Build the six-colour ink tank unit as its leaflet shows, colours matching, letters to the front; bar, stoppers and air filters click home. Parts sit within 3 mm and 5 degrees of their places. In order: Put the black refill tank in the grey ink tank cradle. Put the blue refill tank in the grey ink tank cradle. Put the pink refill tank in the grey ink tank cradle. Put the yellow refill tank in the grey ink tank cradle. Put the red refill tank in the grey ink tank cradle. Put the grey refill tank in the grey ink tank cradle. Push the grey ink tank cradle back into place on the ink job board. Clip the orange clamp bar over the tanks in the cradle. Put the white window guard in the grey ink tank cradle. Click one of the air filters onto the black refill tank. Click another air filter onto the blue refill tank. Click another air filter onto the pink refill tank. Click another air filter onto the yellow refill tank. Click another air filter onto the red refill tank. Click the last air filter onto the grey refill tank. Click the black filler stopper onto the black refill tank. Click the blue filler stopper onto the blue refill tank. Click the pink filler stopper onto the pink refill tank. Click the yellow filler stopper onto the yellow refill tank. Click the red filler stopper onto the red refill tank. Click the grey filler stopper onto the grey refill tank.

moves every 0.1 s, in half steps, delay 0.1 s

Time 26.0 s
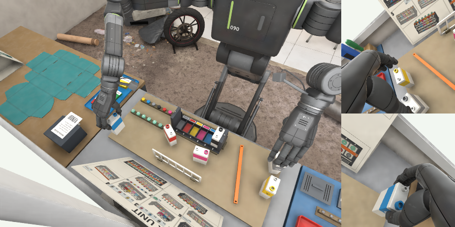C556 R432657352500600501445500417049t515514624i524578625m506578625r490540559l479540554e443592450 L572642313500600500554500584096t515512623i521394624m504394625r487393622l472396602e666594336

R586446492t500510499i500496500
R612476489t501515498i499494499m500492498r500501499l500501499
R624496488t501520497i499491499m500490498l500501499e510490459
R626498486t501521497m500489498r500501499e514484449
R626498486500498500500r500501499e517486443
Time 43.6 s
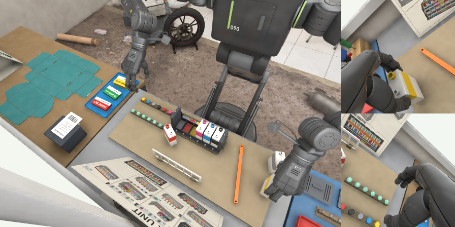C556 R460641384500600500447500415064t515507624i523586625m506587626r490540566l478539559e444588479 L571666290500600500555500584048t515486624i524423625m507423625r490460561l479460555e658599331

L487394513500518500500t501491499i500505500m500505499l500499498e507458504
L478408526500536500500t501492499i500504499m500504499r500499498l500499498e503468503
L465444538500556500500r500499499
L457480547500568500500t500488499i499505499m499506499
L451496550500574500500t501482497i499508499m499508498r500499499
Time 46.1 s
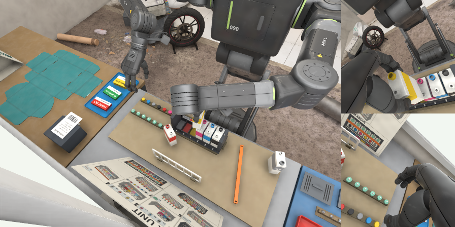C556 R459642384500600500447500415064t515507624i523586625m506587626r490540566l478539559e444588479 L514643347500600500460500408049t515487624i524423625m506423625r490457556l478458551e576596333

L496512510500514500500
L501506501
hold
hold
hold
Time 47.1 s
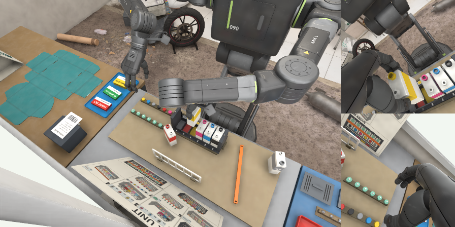C556 R460641384500600500447500415064t515507624i523586625m506587626r490540566l478539559e444587479 L511646350500600500446500416049t514487624i524423625m507423625r490457556l478458551e570597336

L506552503
L503564500
L503572500e493532507
L503568503
L501554501
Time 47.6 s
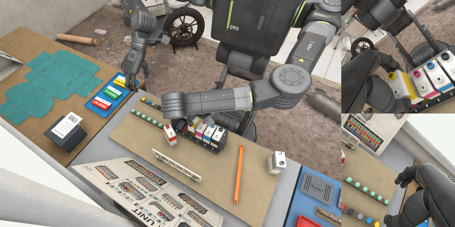C556 R460642384500600500447500415064t515507624i523586625m506587626r490540566l478539559e444587479 L512660351501600501447501415049t515487624i524423625m507423625r490457556l478458551e570605337

L503536500499500501500
L504522501
L503508500
L503502500
Lt501483498m500508499
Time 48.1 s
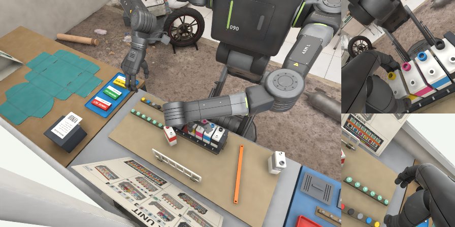C556 R460641384500600500447500415064t515507624i523586625m506587626r490540566l478539559e444587479 L512670351501600500447501415049t515487624i524423625m507423625r490457556l478458551e570609338

hold
hold
R515504481500488500500t500495500i500505500m500505500 L501502501t500491499i500504499m500504499
R529512462500472500500t500493500i500507500m500507500 L501504501t500501500i500501500m500500499
R545520435500454500500 Li500499500m500499500
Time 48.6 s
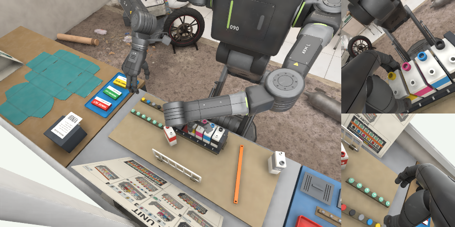C556 R461642381500600500452500412069t515505624i523589625m506589626r490540566l478539559e444587478 L512670351500600500447500415050t515488624i524423625m507423625r490457556l478458551e570609338

R556526418500442500500 L503498500t500501500i500498500m500498500
R564530406500436500500e498494405 L503476500t500501500i500497500m500498500
R569530402499432501500e503494397 L504452499t500502500i500497500m500497500
R570530403497430500500 L508424497500496500500t500506500i500493500m500493500r500502504l501502502
R567532406497432500500 L520410491500490500500t500503500r500501503l500501503
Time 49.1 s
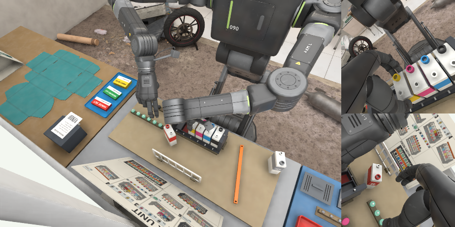C556 R476650359500600501505501400078t515500624i523593625m506593626r490540566l478539559e443586456 L512664351500600500447501415056t515490624i524419625m507419625r490457556l478458551e570607338

R556534420497442500500 L548422474500468500500r500502507l501502505e566464453
R542536440499458499500 L577448453500448500500r500500504l500501503e613476437
R525532469499478499500 L594470441500436500500r500500504e641490439
R511522489 L599476440500432500500m499500500r500500502l500500502e648494452
R501510501 L599480443501432501500r500500502e647494468
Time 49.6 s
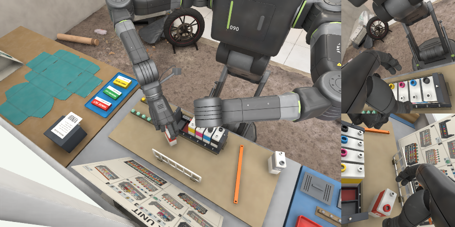C556 R487660343500600500542500409078t515500624i523593625m506593626r490540566l478539559e447592434 L528649340500600500484500401064t515493624i524414625m507414625r490459563l478460556e592600325

L597482441501432501500r500500502e648496483
L594482441501432499500l501500502e637492497
L596482440501432499500r500501501e636492510
L596482440500434500500e629492520
L594482441500434500500r500501501l500501501e626492532
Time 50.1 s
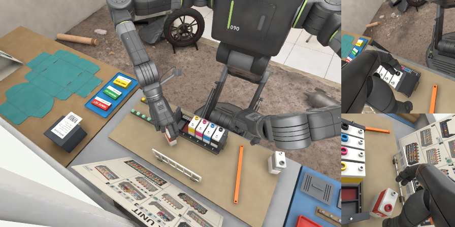C556 R487661343500600500542500409078t515500624i523593625m506593626r490540566l478539559e447593434 L551645326500600500539500408064t515493624i524414625m506414625r490459565l479460559e630598322

L582484451500442500500
L565484460500454500500
L542492474499470499500
L524494487499482499500
hold
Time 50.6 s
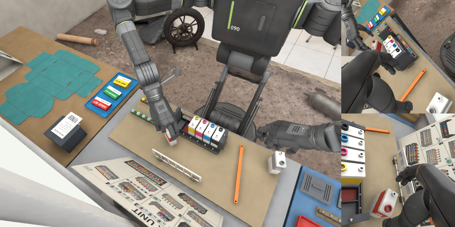C556 R487660343500600500542500409078t515500624i523593625m506593626r490540566l478539559e447593434 L570642313500600500577500436064t515493624i524414625m506414625r490460566l478461560e655597329

L503498500500498500500
L500498503
hold
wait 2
R499498504
R497498503
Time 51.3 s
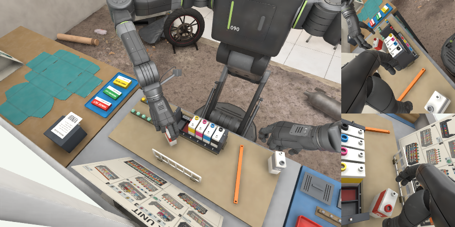C556 R487661343500600500542500409078t515500624i523593625m506593626r490540566l478539559e447593434 L572641313500600500579500439064t515493624i524414625m506414625r490460566l478461560e656596330

hold
hold
hold
R500512503t500507500i500494500m500495500
R500528503t500512500i500488500m500489500e501508496
R500540503t500513500i500488500m500488500e503514491
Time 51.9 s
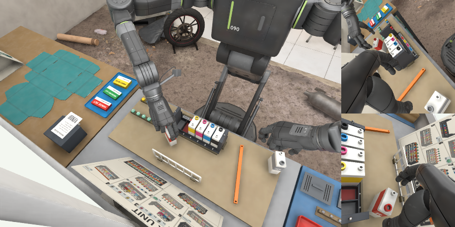C556 R487661343500600500542500409076t515502624i523592625m506592626r490540566l478539559e447594435 L572641313500600500579500439064t515493624i524414625m506414625r490460566l478461560e656596330

R501542501t500511500i500494500m500489500e504518490
R500536503t501510500i500495500m500495499r500500499l500500499
R499520501t500499500i500499500m500499499r499500500l501500500
R500510503t501516498i500491499m500492498r500500498l501500499
Rt502532492i499483497m499484496r500500497l501500497
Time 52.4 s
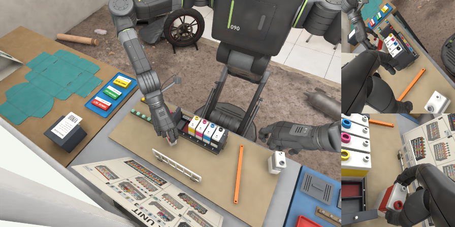C556 R487671343500600500542500409052t515514624i523580625m506580625r490540566l479539559e448597433 L572641313500600500579500439064t515493624i524414625m506414625r490460566l478461560e656596330

Rt504541487i498479496m499480494
Rt503538489i498481497m499482495r500500497
R500496503t503533491m500482496r500500497l500500498
R500478503t502528493i499484498m500485497l500500498
R499454501t502521496i499488498m500488498r500500497l500501498
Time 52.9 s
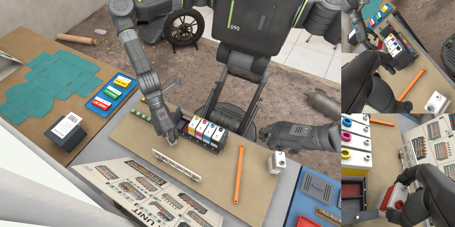C556 R487671343500600500542500409048t515516624i523579625m506579625r490540562l479539556e448597433 L572641313500600500579500439064t515493624i524414625m506414625r490460566l478461560e656596330

R500422500t501516498i500491499m500491499l501501498
R501404504t501511498i500493499m500493499r500501497l500501498e497454511
R507390507500508500500t500509499i500495499m500495499l500501498e496440513
R514400514501520501500t500507499i499496499m500496499
R526434520501538501500t501511499i499495500m500495499r500502499
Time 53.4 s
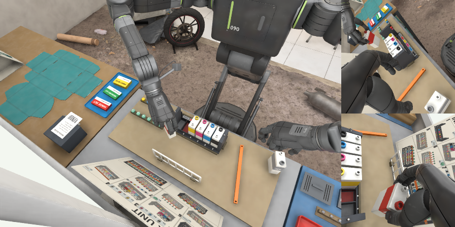C556 R487652343500600500540500408050t515514624i524578625m506579626r490540558l479541552e447588436 L571642313500600500579500439064t515493624i524414625m506414625r490460566l478461560e656596330

R534474525501554501500t501517498i499493500m500493499e501478504
R540494528500564500500t502524496i499489499m500489498e504494490
R541496529499568499500r499501499
R543494528499568499500t501521496l500501500
R543496531499568499500t501519497m499490498
